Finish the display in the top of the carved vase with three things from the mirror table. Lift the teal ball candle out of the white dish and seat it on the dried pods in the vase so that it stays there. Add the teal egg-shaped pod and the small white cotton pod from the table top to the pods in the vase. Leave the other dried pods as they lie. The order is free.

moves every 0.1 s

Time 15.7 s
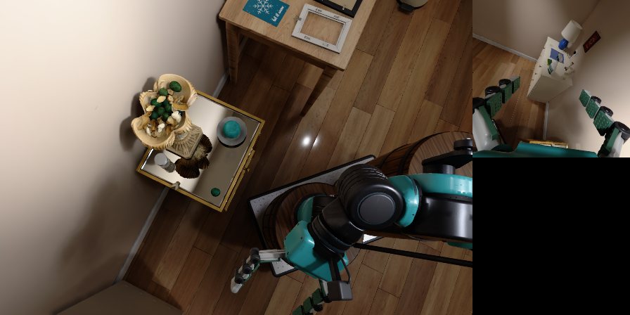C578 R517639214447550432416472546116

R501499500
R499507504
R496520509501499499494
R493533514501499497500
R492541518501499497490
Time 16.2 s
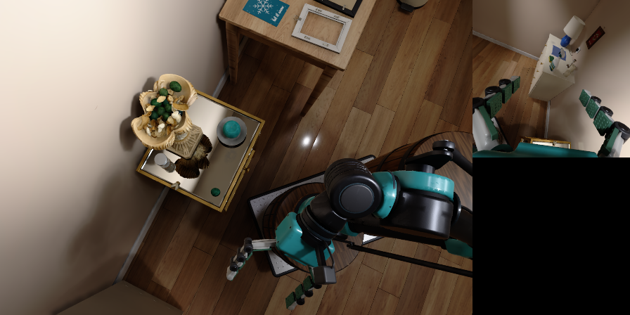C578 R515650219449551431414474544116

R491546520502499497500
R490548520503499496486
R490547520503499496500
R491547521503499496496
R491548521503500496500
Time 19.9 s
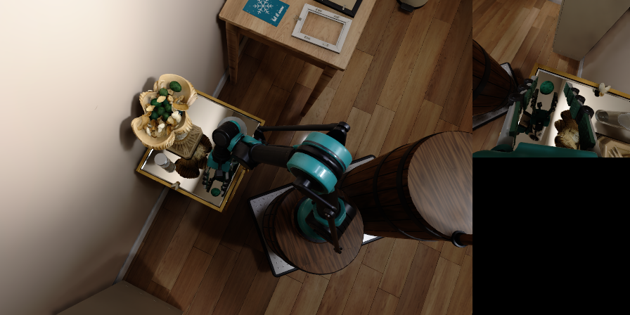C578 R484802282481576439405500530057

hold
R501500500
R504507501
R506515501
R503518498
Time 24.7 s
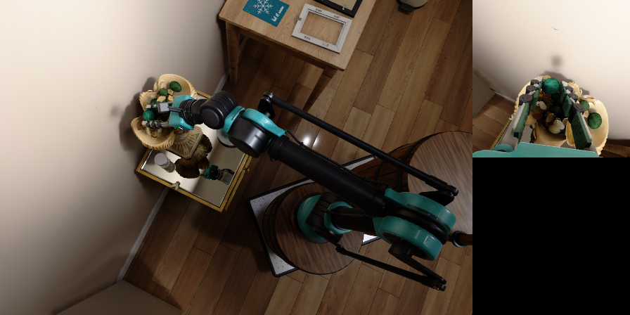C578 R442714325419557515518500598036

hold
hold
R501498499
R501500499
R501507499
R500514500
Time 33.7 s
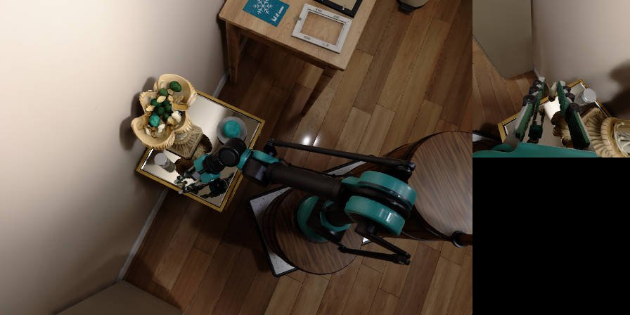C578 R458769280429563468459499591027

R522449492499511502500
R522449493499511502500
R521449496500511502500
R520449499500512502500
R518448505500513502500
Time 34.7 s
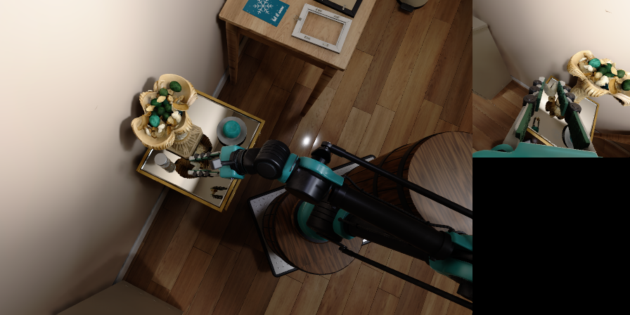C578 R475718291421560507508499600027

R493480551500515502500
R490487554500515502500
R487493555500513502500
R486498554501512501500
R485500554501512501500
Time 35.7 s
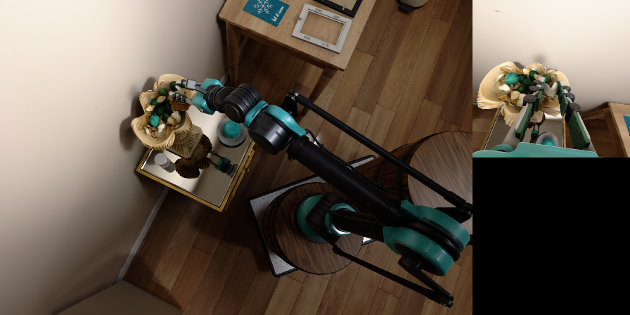C578 R462713346428558540548500587027

R497499514
R499498505
R500499500501501500500
R501499499
hold
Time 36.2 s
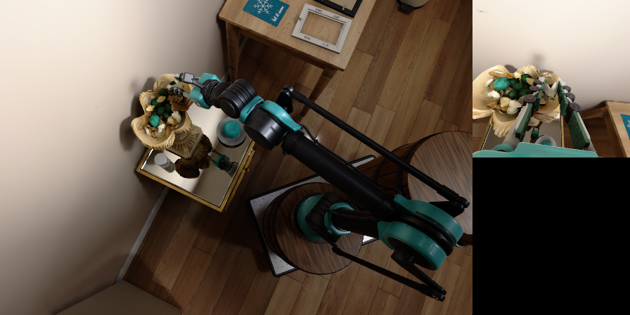C578 R460714349430557542551500586027

R501498500
hold
R501503499
R501511499
R501516499
R501518499
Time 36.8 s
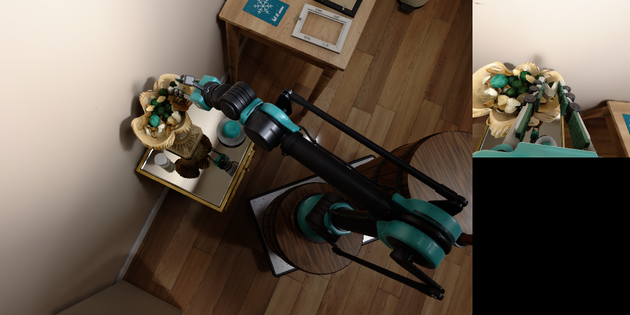C578 R460718350430557542551500586027

R501518498500499500500
R501517498
R501512499
hold
hold
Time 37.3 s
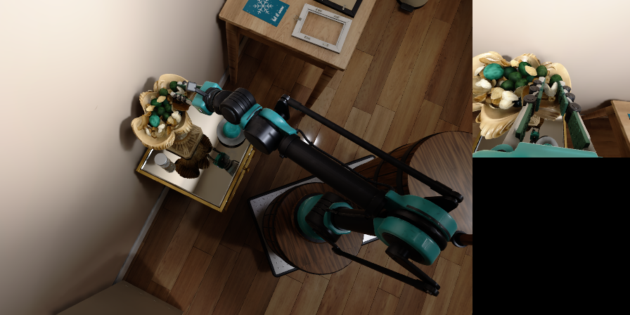C578 R460726349429557542551500586027

hold
R501498499500500500507
hold
hold
hold
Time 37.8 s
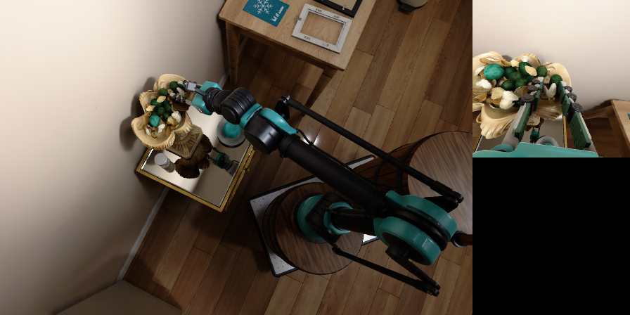C578 R460726349429557542551500586034

hold
hold
R502493499
R503483498
R506473496500500500506
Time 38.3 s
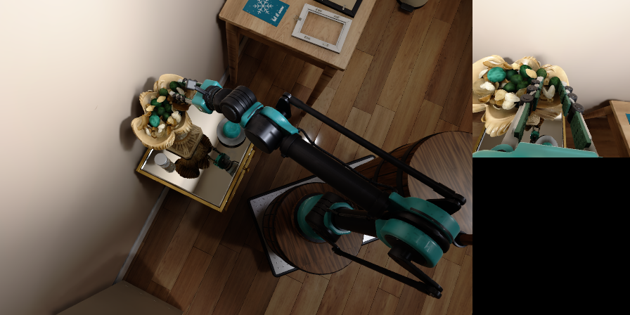C578 R461721349429557541551500586034

R509466494
R510468494500500500508
R509475495
R505484497
R502493498
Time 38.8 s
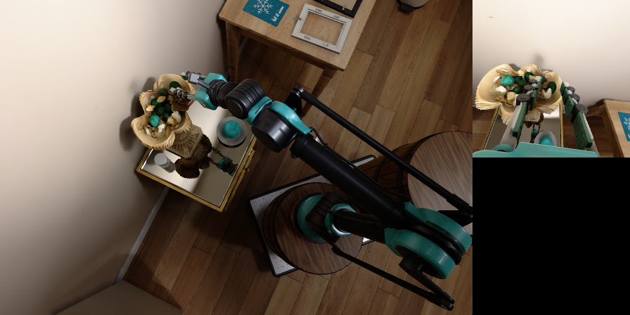C578 R465709347430558541551500586042

hold
hold
hold
hold
R514499504500498499504
R527502509500496498512
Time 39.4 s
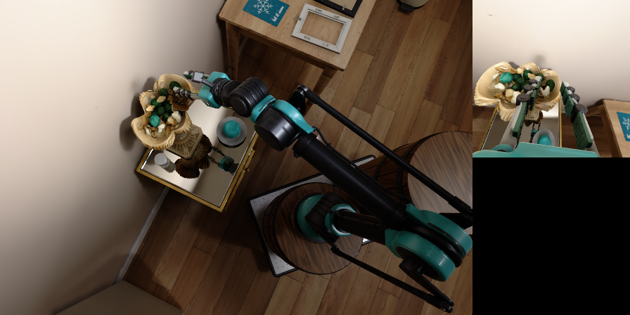C578 R469709348429558540549499587042

R537509512499495497500
R541518512499493496520
R540527509499492496500
R536536505499492496515
R530542501498492495500
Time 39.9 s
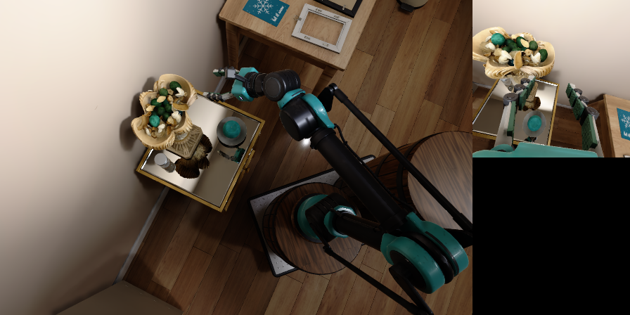C578 R489724353428563528536499593069

R525545499498492495508
R521547497499493495500
R518548495499493495508
R515549493499493495500
R513549493499493495508
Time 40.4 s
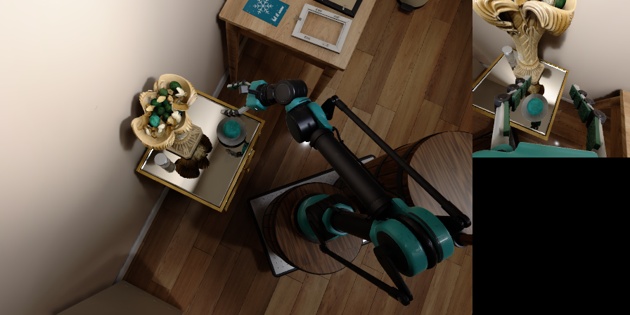C578 R499751351430569517522498598083

R511549492498494495500
R510549491498494495507
R509549491499493495500
R510549491499493496507
R510547491499494496500
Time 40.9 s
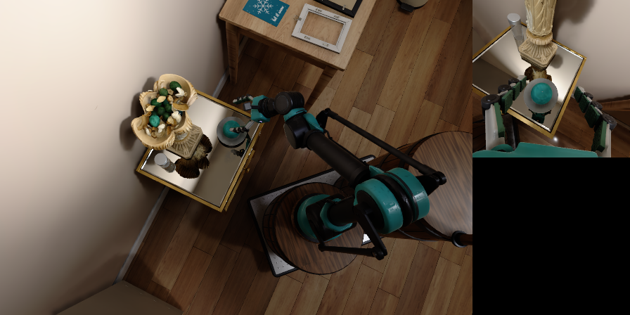C578 R504779346433573507510499600099

R509544492499494496504
R507534494499495496500
R505523495499497497500
R503511496499498498500
hold
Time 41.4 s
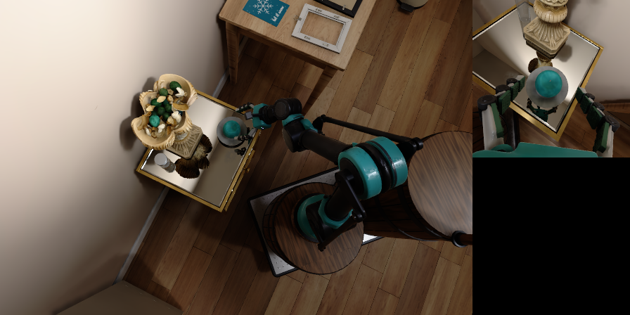C578 R507794343435576502503500600102

hold
hold
R497509500
R493519500500500499500
R491523500
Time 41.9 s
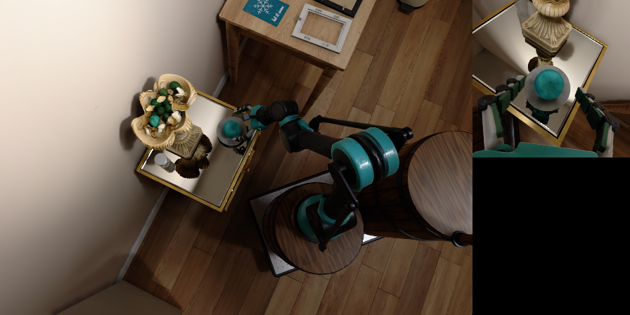C578 R504800344436577502503500600102

R492523498500500499500
R493521498
R494517499500500499500
R497509500
hold
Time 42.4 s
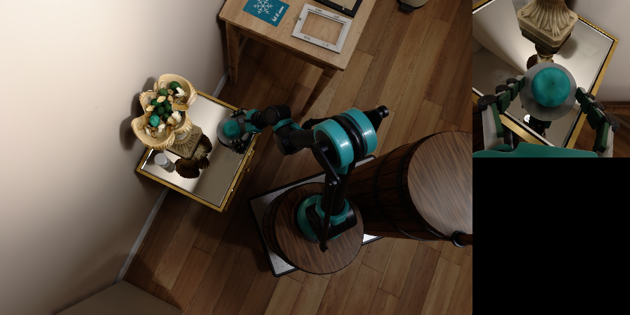C578 R501809343437578502503500600102

hold
R500499499500500500466
hold
hold
R501498500
hold
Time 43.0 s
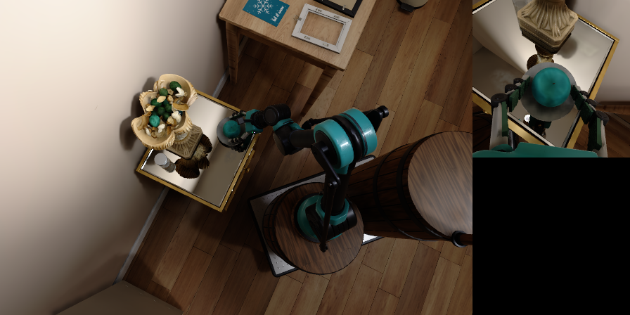C578 R501809343437578502503500600080

hold
hold
hold
R501499499500500500494
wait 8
R500484500
R500469500500501501500
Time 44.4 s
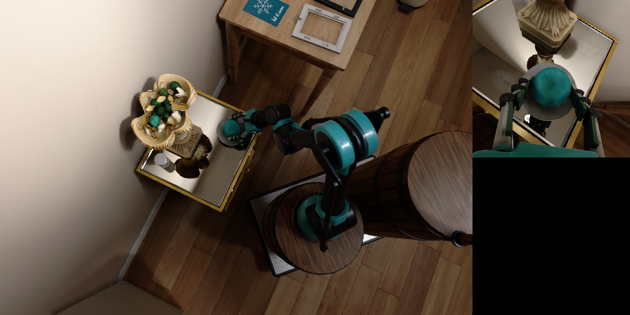C578 R501807344437578502503500600073

R502456498500502501500
R502449499501503502500
R502445500
R502445500501502502500
R502445500500503502500
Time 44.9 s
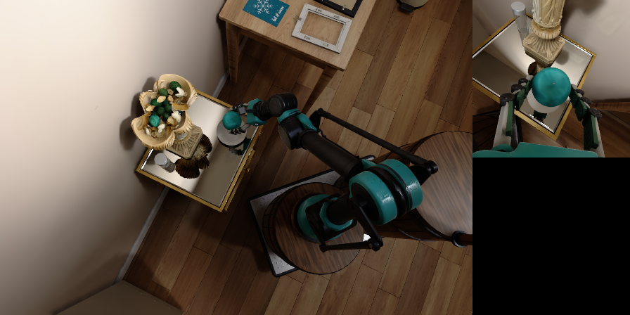C578 R502780344437577504507500600073

R501445500501503503500
R501445500501502503500
R502445499500502502500
R502445499500502502500
R500445500501502502500
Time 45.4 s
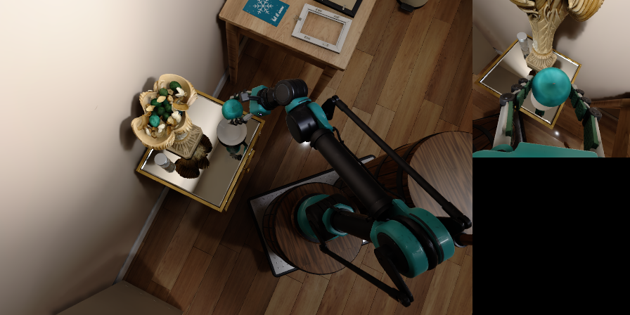C578 R502750343436576507511500599073

R497445500501503502500
R493445499500503503500
R487447498500503503500
R481450497501503502500
R472455495501503502500
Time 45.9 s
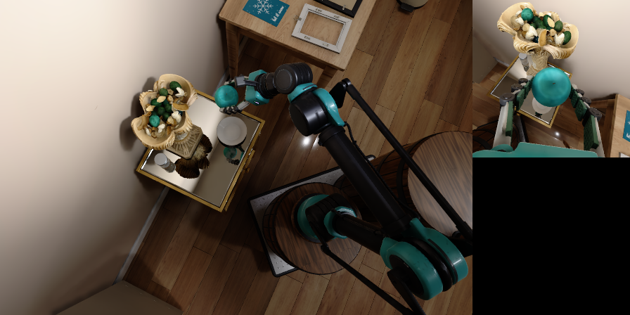C578 R497721343435575511517500599073

R465461493500503503500
R458469493500503503500
R453477492501503503500
R450486491501502503500
R449493490500502503500
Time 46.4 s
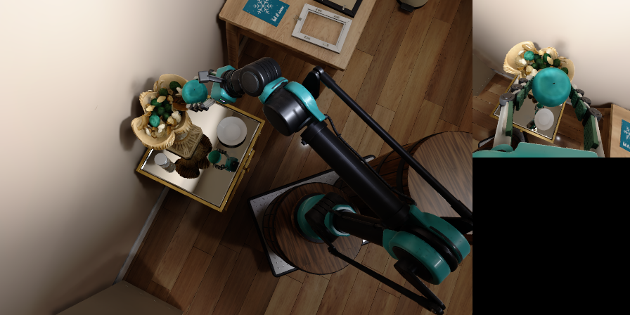C578 R473706339433573516522499597073

R449498491500502502500
R453502491500502502500
R463503493
R474502495500501502500
R487501497
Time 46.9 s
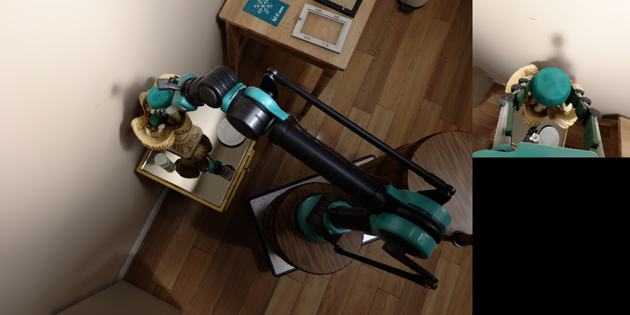C578 R450707335432571518526500597073

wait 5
R502498499
hold
hold
hold
R501506499
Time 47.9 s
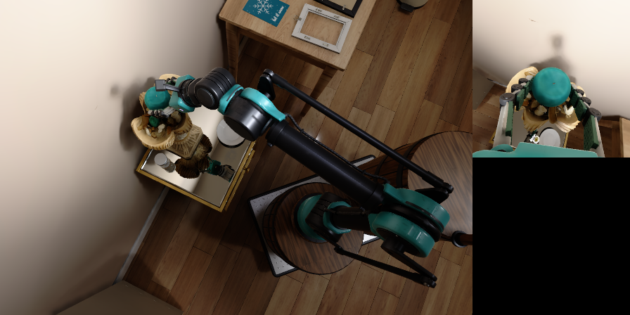C578 R449708335432571518526500597073

R501515499
R502518499
R502517499
R501516499
R501514499
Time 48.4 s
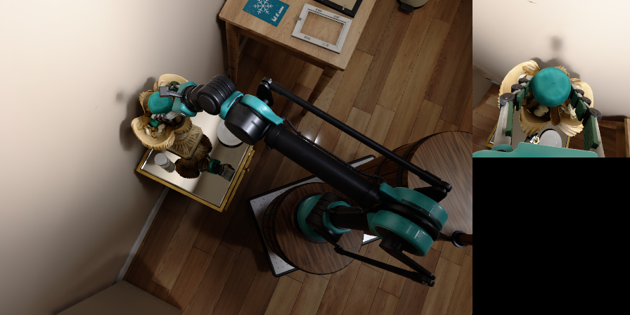C578 R449718335431570518526500597073

R502507499
R502501499
hold
hold
hold
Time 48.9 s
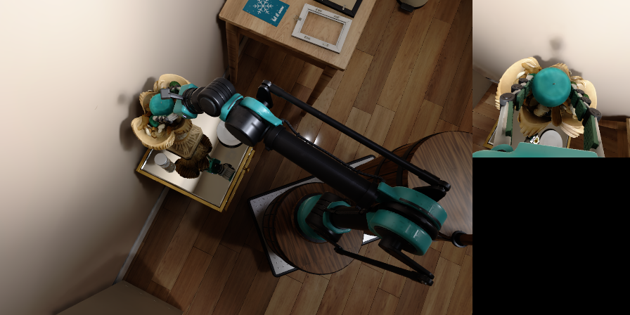C578 R449720335431571518526500597073

R501499500500500500510
hold
R501498499500500500505
hold
hold
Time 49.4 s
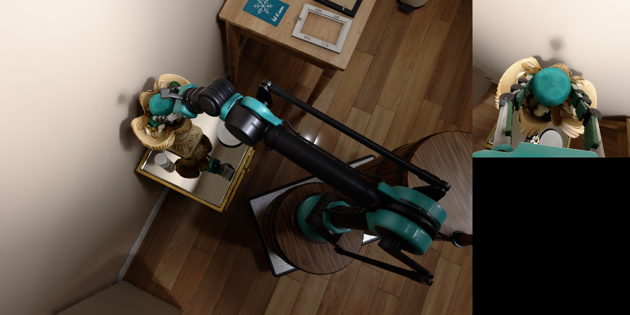C578 R449720335432571518526500597077

hold
R501499500500500500504
hold
R501498499500500500508
hold
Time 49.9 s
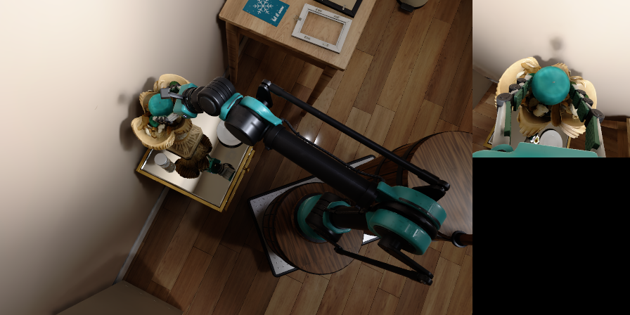C578 R449720335432571518526500597078

hold
hold
hold
R503490499
R506479498500500500508
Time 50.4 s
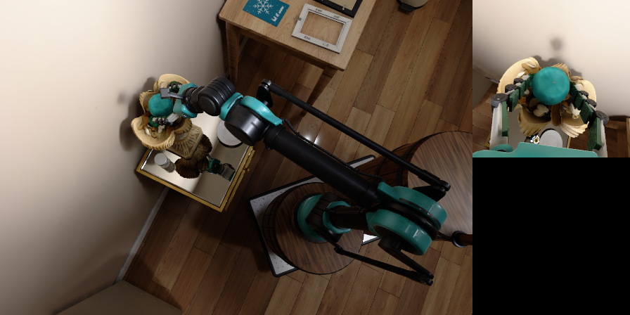C578 R449719335432571518526500597086

R511469496
R514462495501500500513
R514458496
R515456496500500501513
R515458495
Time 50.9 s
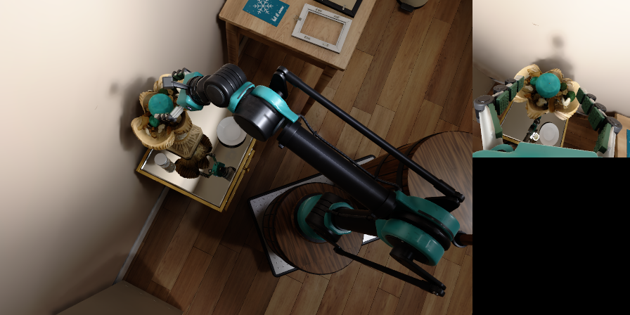C578 R456698333432571518526500597109

R514461495500500500507
R510469496
R507478497
R505487498
hold
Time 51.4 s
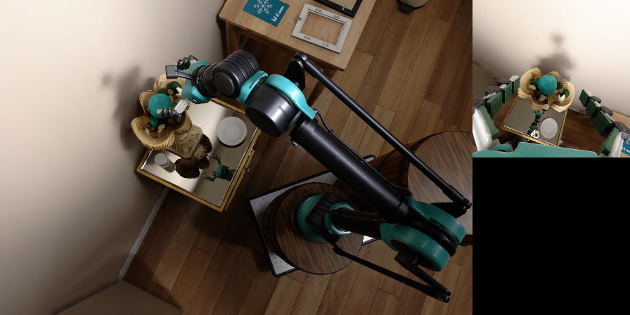C578 R461684331432571518526500597116

hold
hold
hold
hold
hold
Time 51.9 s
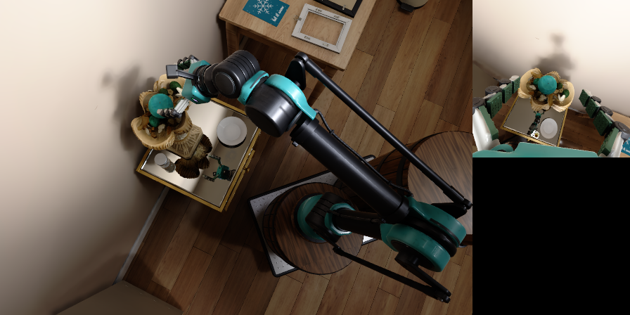C578 R461684331432571518526500597116

hold
hold
hold
hold
hold
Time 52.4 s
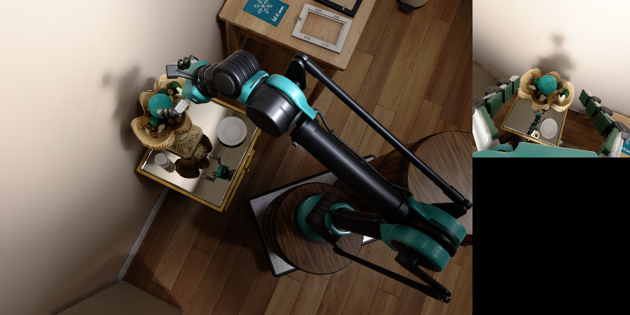C578 R461684331432571518526500597116

done
